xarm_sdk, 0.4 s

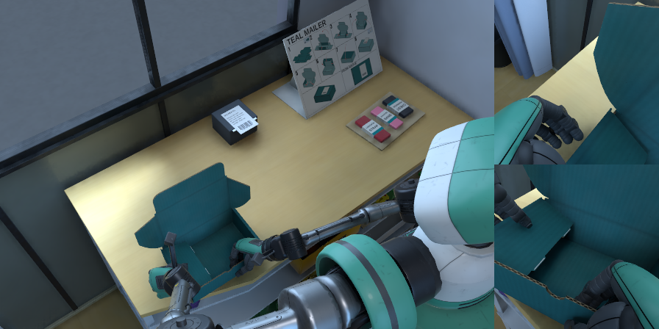R 341 305 29, -14 43 -89, 96 27 -2, 0, tips 15 41 123, 18 53 124, 5 53 124, -12 52 120, -27 51 108. L 401 458 69, 42 -48 -77, -36 -86 35, 38, tips 17 -23 123, 20 -73 124, 4 -78 124, -12 -80 122, -27 -81 109. Base. Camera -179 516 1205, 56 -26 -78, -43 -90 0
right.set_servo_cartesian([340.9, 305.4, 29.0, -178.5, -27.1, 105.1])
right.set_gripper_position(0)
right.move_thumb(14.8, 41.0, 123.1)
right.move_index(18.4, 53.2, 124.1)
right.move_middle(4.8, 52.9, 124.4)
right.move_ring(-12.1, 52.2, 119.7)
right.move_little(-27.4, 50.9, 108.5)
left.set_servo_cartesian([400.6, 458.1, 69.4, 155.8, -32.4, -9.3])
left.set_gripper_position(334)
left.move_thumb(16.7, -22.8, 123.4)
left.move_index(20.4, -73.0, 124.3)
left.move_middle(4.3, -77.9, 124.5)
left.move_ring(-12.4, -79.9, 121.6)
left.move_little(-27.1, -81.3, 109.4)
base.move(0.0, 0.0, 0.0)

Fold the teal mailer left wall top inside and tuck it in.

right.set_servo_cartesian([340.5, 305.0, 22.6, -186.4, -26.0, 108.8])
right.move_thumb(14.7, 65.8, 111.4)
right.move_index(19.8, 36.2, 116.1)
right.move_middle(4.9, 45.9, 120.8)
right.move_ring(-12.0, 51.0, 119.2)
right.move_little(-27.4, 50.9, 108.4)
left.set_servo_cartesian([408.4, 459.8, 48.1, 173.4, -26.7, -13.4])
left.set_gripper_position(340)
left.move_thumb(14.7, -20.1, 124.6)
left.move_index(21.5, -73.0, 125.5)
left.move_middle(4.4, -73.7, 125.8)
left.move_ring(-12.4, -75.9, 121.7)
left.move_little(-28.1, -78.3, 109.4)
